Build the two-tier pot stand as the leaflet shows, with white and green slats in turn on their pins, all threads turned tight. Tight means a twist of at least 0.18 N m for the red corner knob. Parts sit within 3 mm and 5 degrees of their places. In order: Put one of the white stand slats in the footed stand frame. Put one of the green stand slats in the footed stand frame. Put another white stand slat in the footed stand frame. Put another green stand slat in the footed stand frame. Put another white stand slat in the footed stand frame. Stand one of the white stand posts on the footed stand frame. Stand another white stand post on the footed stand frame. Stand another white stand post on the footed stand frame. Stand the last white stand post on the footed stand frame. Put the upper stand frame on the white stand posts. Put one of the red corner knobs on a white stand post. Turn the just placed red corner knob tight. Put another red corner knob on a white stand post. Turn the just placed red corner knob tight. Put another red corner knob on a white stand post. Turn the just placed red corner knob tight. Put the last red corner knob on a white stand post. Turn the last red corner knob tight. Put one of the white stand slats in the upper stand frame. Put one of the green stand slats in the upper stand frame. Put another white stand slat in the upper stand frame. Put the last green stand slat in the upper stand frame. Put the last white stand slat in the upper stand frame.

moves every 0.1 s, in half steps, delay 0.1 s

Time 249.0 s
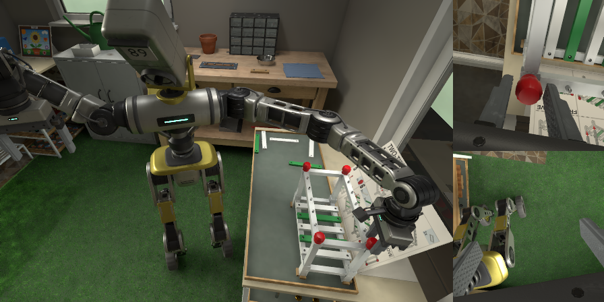C541 R389594356500600500403500477110e342559407 L596650327500600500509500600035e573602395

Re504498504 L498500500500398500500
L500498500500480500500
L500500500500568500465
L500502500500610500500
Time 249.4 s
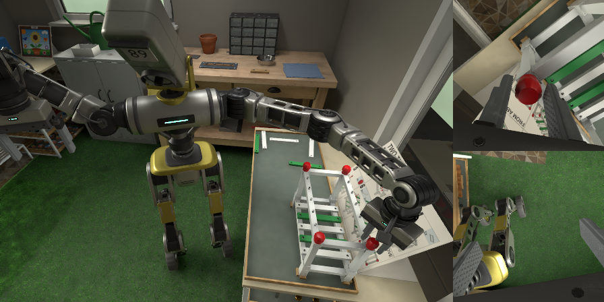C541 R390594356500600500403500477110e343558407 L596650327500600500453500588035e573601395

L502502500500618500500
L502502500500618500500
L500502500500618500500
L500502500500618500500e502496500
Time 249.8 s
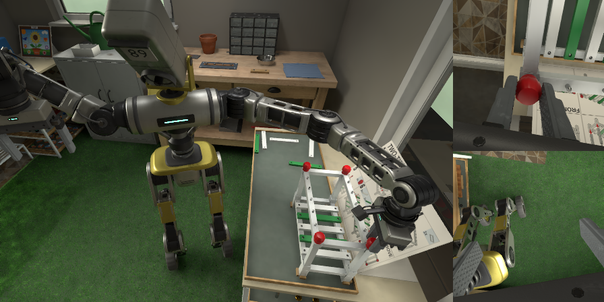C541 R389594356500600500403500477110e343558407 L596650327500600500534500594026e573602395

L500502500500618500500
L500502498500616500500
L500502498500616500500
L500502498500618500500
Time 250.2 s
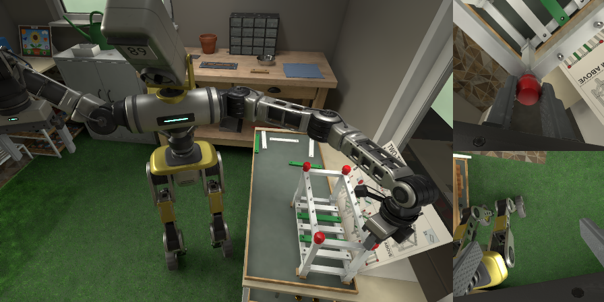C541 R389594356500600500403500477110e342558407 L596650327500600500594500534026e573602395

L500502498500618500500e498494502
L500502498500618500500
L500502498500618500500
L500502498500618500500
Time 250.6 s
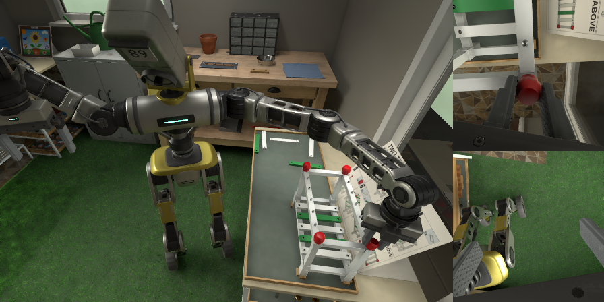C541 R389594356500600500403500477110e343559407 L597650327500600500586500450026e573601395

L500502500500618500500
L500502500500618500500
L498502500500618500500e502494498
L498502500500618500500
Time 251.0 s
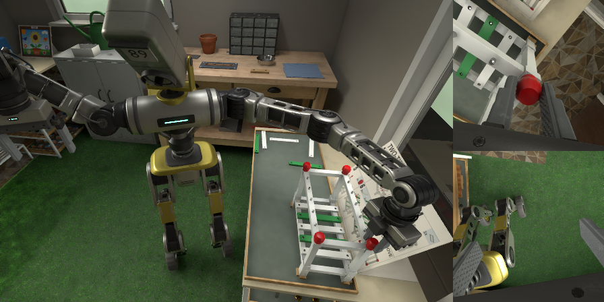C541 R389594356500600500403500477110e343559407 L597650327500600500516500401026e573602395

L498502500500618500500
L500502500500618500500
L500502500500610500500
L500502500500570500500
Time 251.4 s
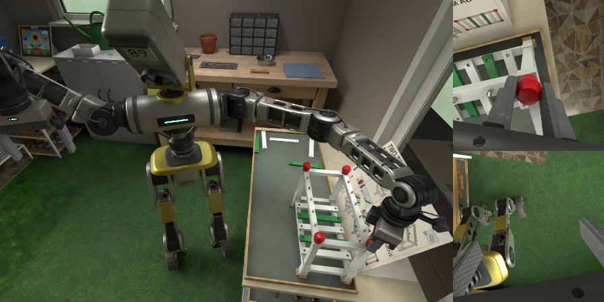C541 R389594356500600500403500477110e343558407 L597650327500600500434500425026e573602395

hold
hold
L500502500500500500500
L500502500500492500510
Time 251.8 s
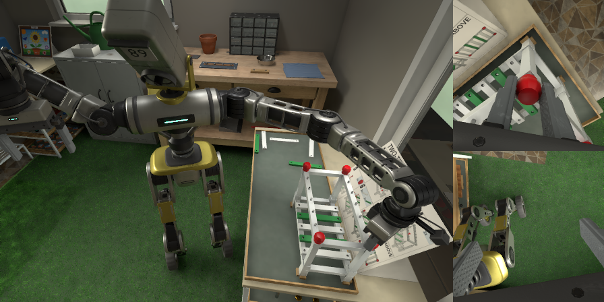C541 R389594356500600500403500477110e343558407 L596650327500600500415500448026e573602395

L500502500500452500509e500494500
L500500500500408500500
L500498500500386500500
L500500500500382500500
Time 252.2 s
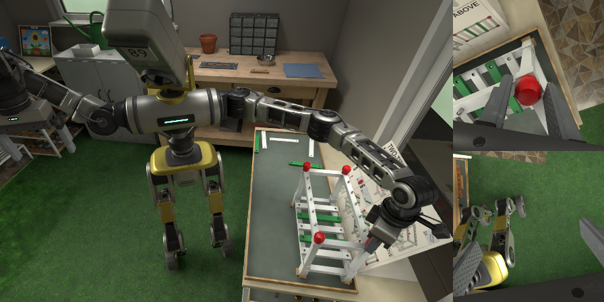C541 R389594356500600500403500477110e343558407 L596650327500600500437500422035e573601395

L500500500500382500500
L500500500500382500500e498496504
L500500500500382500500
L500498500500382500500
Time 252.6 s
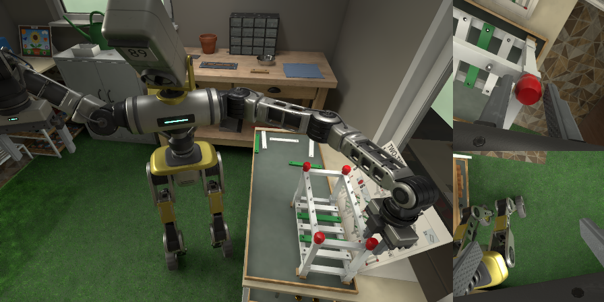C541 R389594356500600500403500477110e343559407 L596650327500600500520500402035e573602395

L500498500500384500500
L500500500500384500500
L500500500500382500500e500498504
L500502500500382500500
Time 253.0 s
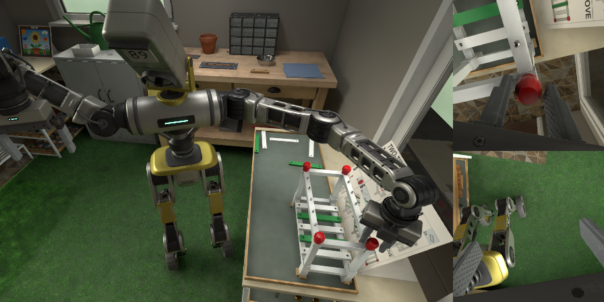C541 R389594356500600500403500477110e343559407 L596650327500600500588500452035e573602395

L500502500500382500500
L500502500500382500500
L500498500500384500500e500498498
L500498500500384500500
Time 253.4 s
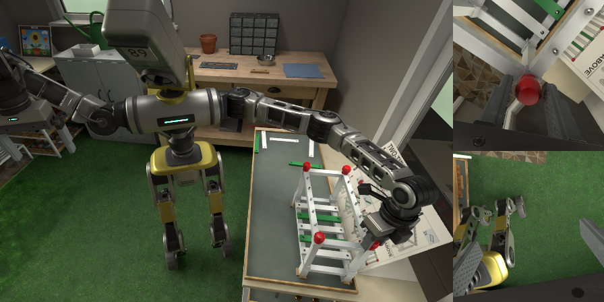C541 R389594356500600500403500477110e343558407 L596650327500600500593500538035e573602395

L500500500500382500500
L500502500500382500500e500498500
L500500500500382500500
L500498500500382500500
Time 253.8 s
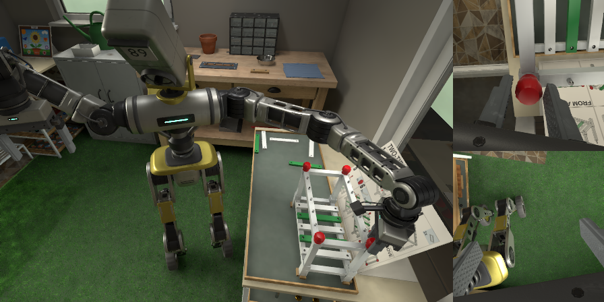C541 R389594356500600500403500477110e343558407 L596650327500600500531500595035e573602395

L500500500500384500500
Re500502500 L500502500500400500500e502496502
L500500500500480500500
L500498500500566500465
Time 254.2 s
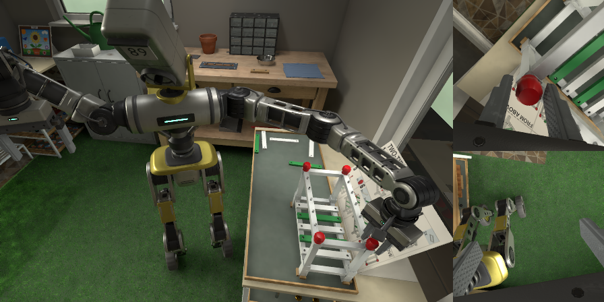C541 R389594356500600500403500477110e343558407 L596650327500600500451500587035e573602395

L500500500500610500500
L500502500500618500500
L500502500500618500500
Re500502500 L500502500500618500500e502496504
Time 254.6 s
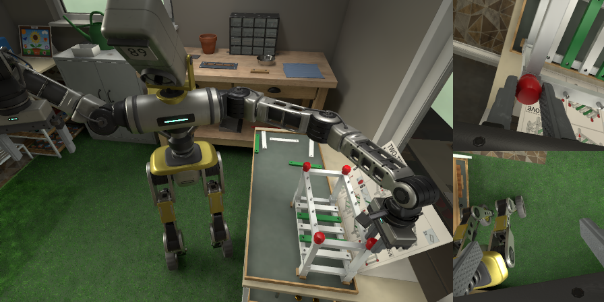C541 R389594356500600500403500477110e343558407 L596650327500600500514500599026e573602394

L500502500500618500500
L500502500500618500500
L500502500500618500500
L500500500500618500500
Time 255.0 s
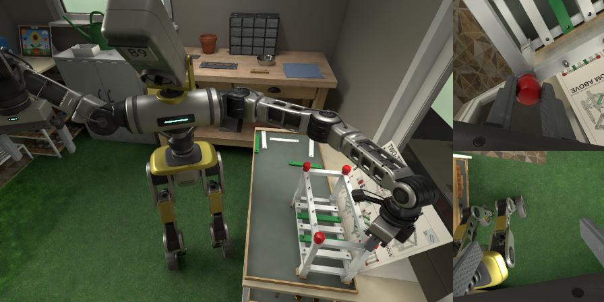C541 R389594356500600500403500477110e343558407 L596650327500600500585500553026e573602395

L500500500500616500500e500494504
L500500500500618500500
L500500500500618500500
L500500498500620500500
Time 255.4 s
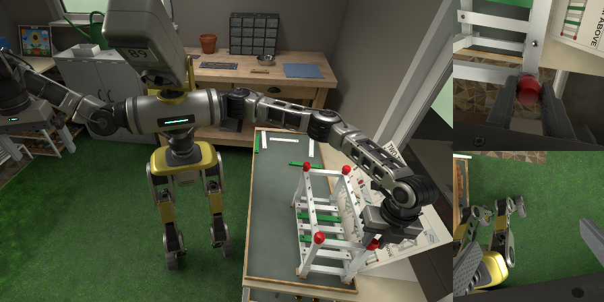C541 R389594356500600500403500477110e343559407 L597650327500600500595500469026e573601395

L498500498500620500500
L498500500500622500500
L500500500500622500500e500492502
L502500500500620500500
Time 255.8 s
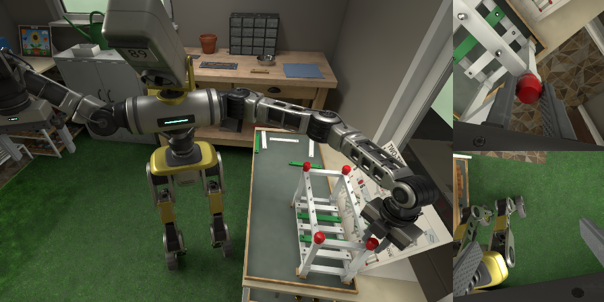C541 R389594356500600500403500477110e343559407 L596650327500600500537500407027e573602395

L500500500500620500500
L500500500500620500500
L500500500500620500500
L500500500500612500500
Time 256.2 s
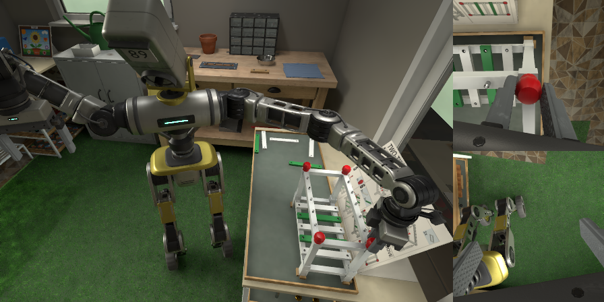C541 R389594356500600500403500477110e343559407 L597650327500600500453500412028e573601395

L500500500500572500500
L500500500500530500500
hold
hold
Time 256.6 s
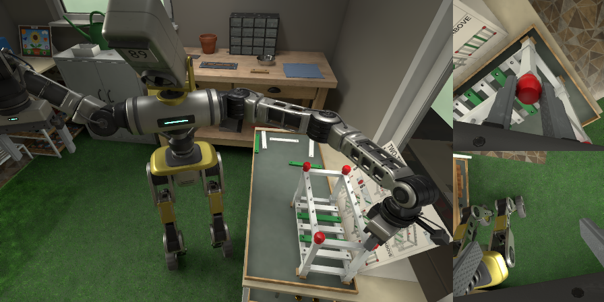C541 R389594356500600500403500477110e343559407 L597650327500600500415500448026e573602395

L500500500500500500512
hold
hold
hold
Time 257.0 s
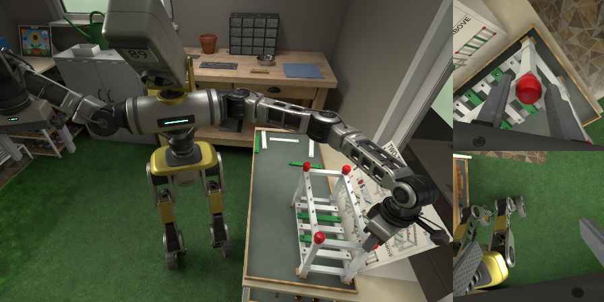C541 R389594356500600500403500477110e343559407 L597650327500600500414500448038e573602395

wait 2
L500500500500456500497e500490502
L500500500500410500500
L500500500500392500500
L500502500500392500500
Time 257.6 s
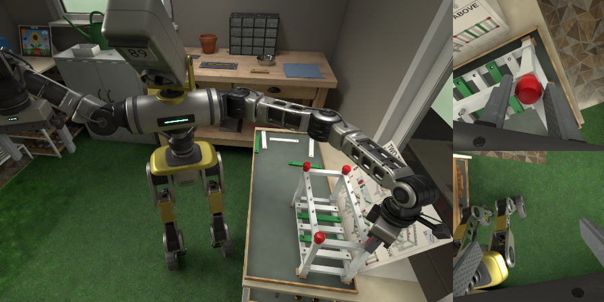C541 R389594356500600500403500477110e343558407 L597650327500600500435500424035e573601395

L500500500500392500500
L500500500500390500500
L500500500500390500500
L500500500500392500500e500496498
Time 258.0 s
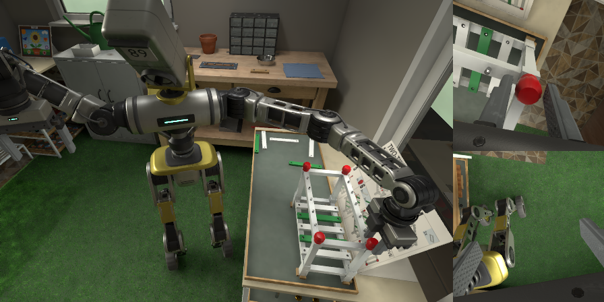C541 R389594356500600500403500477110e343559407 L597650327500600500511500401035e573602395

L500500500500392500500
L500500500500390500500
L500500500500390500500
L500500500500392500500e500498498
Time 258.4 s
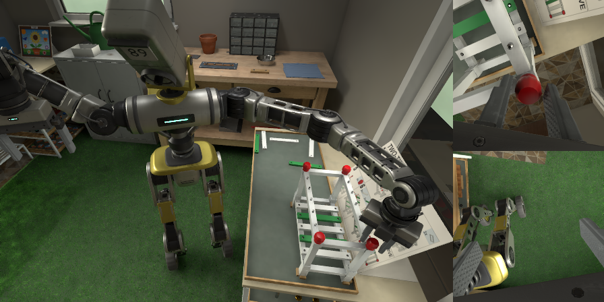C541 R389594356500600500403500477110e343558407 L597650327500600500580500440035e573602395

L500500500500392500500
L500500500500406500500
L500500500500480500500
L500500500500562500465
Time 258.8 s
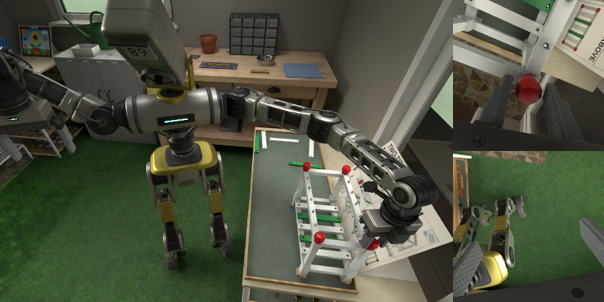C541 R389594356500600500403500477110e342558407 L597650327500600500599500512035e573602395

Re500502500 L500500502500602500500e500494502
L500500502500610500500
L500500500500610500500
L500500498500612500500
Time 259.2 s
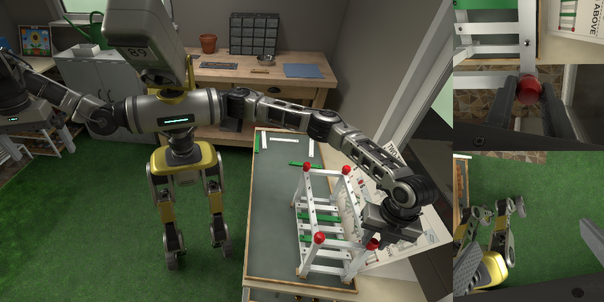C541 R389594356500600500403500477110e342559407 L597650327500600500589500454028e573601395

L498500498500612500500
L500500500500612500500
L500500500500612500500e500494500
L500500500500612500500
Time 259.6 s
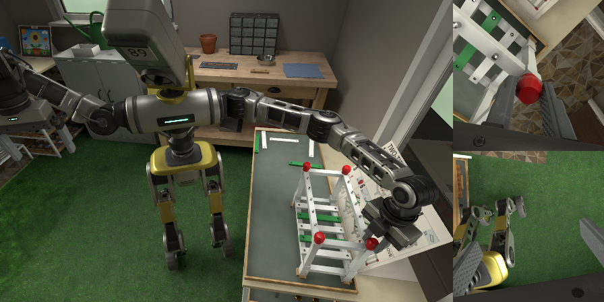C541 R389594356500600500403500477110e343558407 L596650327500600500528500404027e573602395

L500500500500612500500
L500500500500610500500
L500500500500612500500
L500500500500604500500
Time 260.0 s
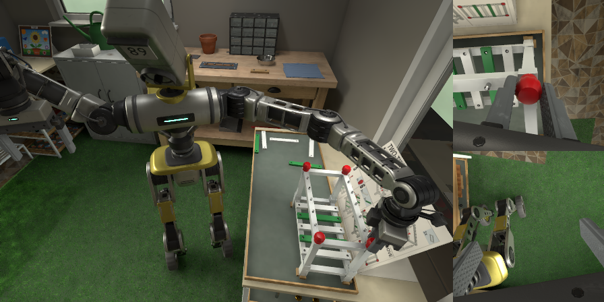C541 R389594356500600500403500477110e342558407 L597650327500600500450500414027e573602395

L500500500500568500500
hold
hold
hold
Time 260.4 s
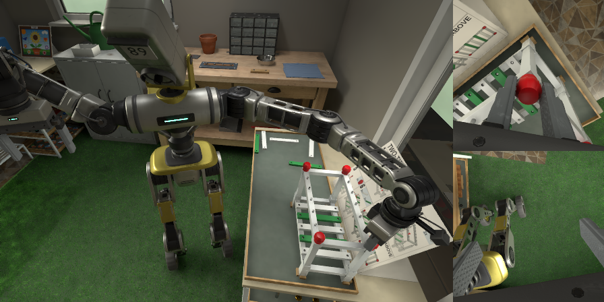C541 R389594356500600500403500477110e342558407 L597650327500600500415500448026e573602395

L500500500500502500511
hold
hold
hold
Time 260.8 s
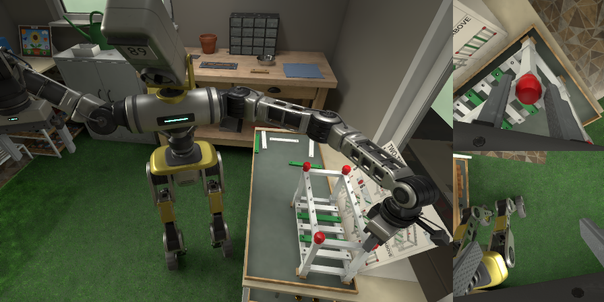C541 R389594356500600500403500477110e342558407 L597650327500600500414500449037e573602395

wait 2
L500478500500500500494e498484498
L500456500e496474498
L500444500
L498450500
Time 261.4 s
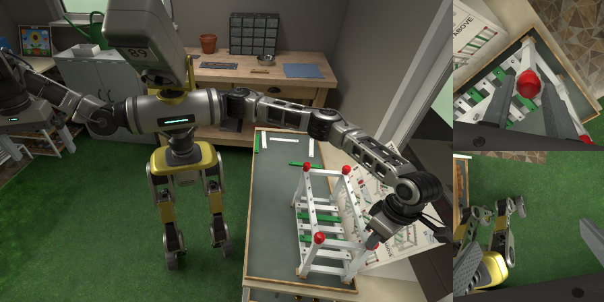C541 R390594356500600500403500477110e343559407 L597646327500600500414500449031e573599394

L500470500
L500490500
hold
hold
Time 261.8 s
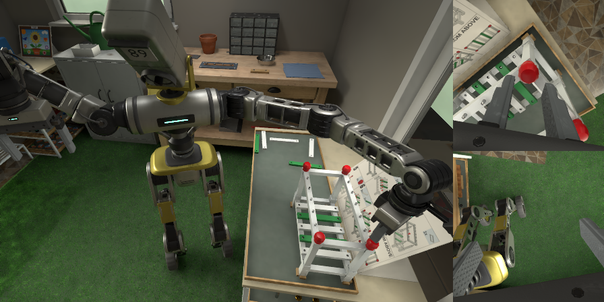C541 R389594356500600500403500477110e343559407 L596639327500600500414500449031e572596393

B500500501
B500500507
B500500519
L502500502 B500500534
R502500500 B500500547
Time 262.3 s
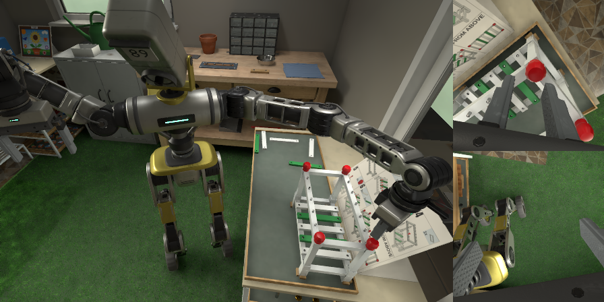C541 R391594354500600500403500475110e343559404 L599639330500600500415500447031e573596396

L502500502 B500500557
R502500500 L502500502 B500500565
B500500571
B500500574
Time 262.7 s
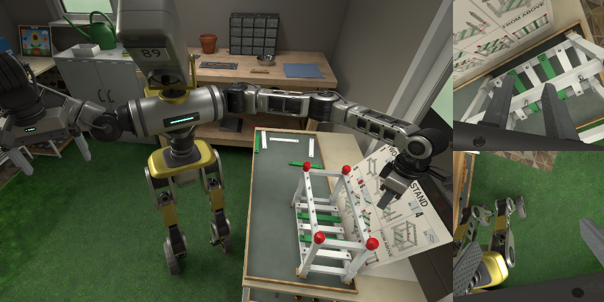C541 R406594345500600500409500459110e350558387 L614639356500600500425500433031e577596417

B500500574
L500500500500498500500 B500500572
B500500567
L498500500500500500500 B500500559
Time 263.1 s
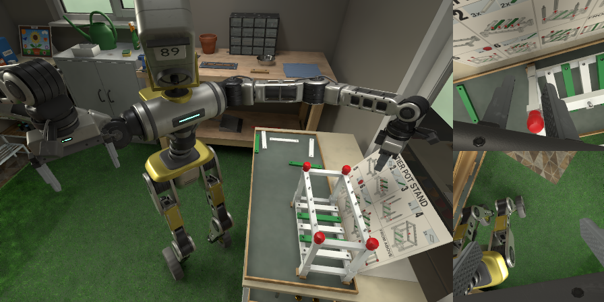C541 R427594337500600500420500440110e363558365 L628639394500600500442500418031e578596445

B500500548
L500500498 B500500536
L500500498 B500500523
B500500510
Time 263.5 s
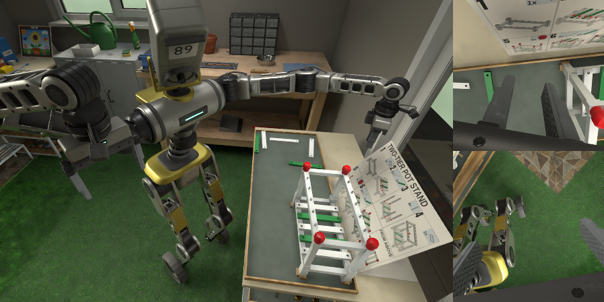C541 R442594334500600500430500429110e374558352 L632639421500600500455500410031e575596464

R498500500 L500500496
hold
hold
R500500500
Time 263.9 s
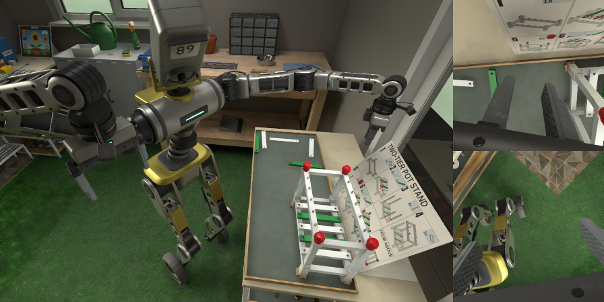C541 R443594334500600500431500427110e376559351 L632639423500600500457500410031e575596465

hold
hold
L493518518500490498500
L487540543498476496500
L478564571497454490500
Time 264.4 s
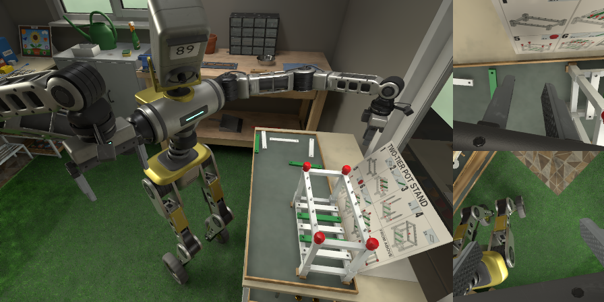C541 R443594333500600500431500427110e376559351 L631642426501600500462501408031e575597468

L471578588497434486500
L468584596499418484500
L468586596501408482500
L468586596503404482500
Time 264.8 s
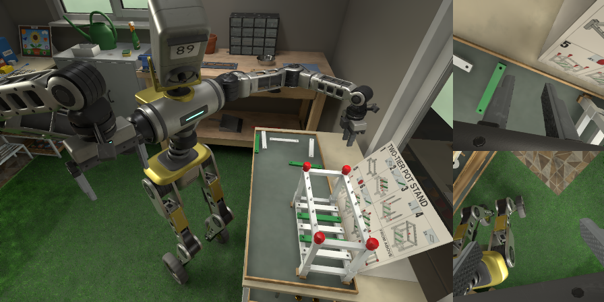C541 R443594334500600500431500427110e376559351 L625658445512599502513501401031e570604493

L466584596507404484500
L466586598511404485500
L464590598513408487500
L464592598513418489500
